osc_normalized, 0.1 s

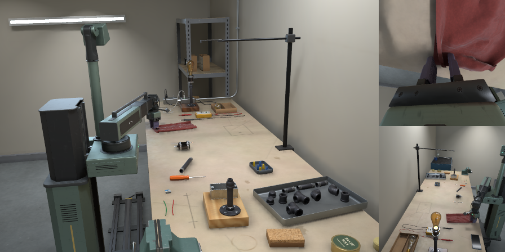R 248 580 18, 0 0 -100, 51 -86 0, 28. Base. Camera 237 -1675 705, 10 95 -30, 99 -12 -3

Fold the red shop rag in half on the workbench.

[0.000, 0.000, 0.000, 0.000, 0.000, 0.000, 0.73, 0.000, 0.000, 0.000]
